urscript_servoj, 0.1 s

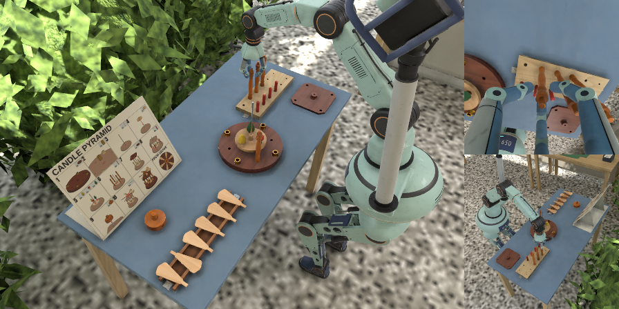R joints 10 33 75 2 62 94, 561 -102 163, 0 0 -100, -26 -97 0, 31, tips 0 -23 146, 21 12 146, -20 12 146. Torso joints 195. Base. Camera -79 1065 1186, 34 -55 -76, -84 -54 1
servoj([0.1772, 0.5764, 1.3082, 0.0351, 1.0746, 1.6442])
rq_move(199)
set_thumb([0.000, -0.023, 0.146])
set_index([0.021, 0.012, 0.146])
set_middle([-0.020, 0.012, 0.146])
set_torso([0.195])
set_base([0.000, 0.000, 0.0000])

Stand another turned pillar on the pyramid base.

servoj([0.1747, 0.5997, 1.3332, 0.0355, 1.0243, 1.6449])
set_middle([-0.021, 0.012, 0.146])
set_base([0.000, 0.000, 0.0001])
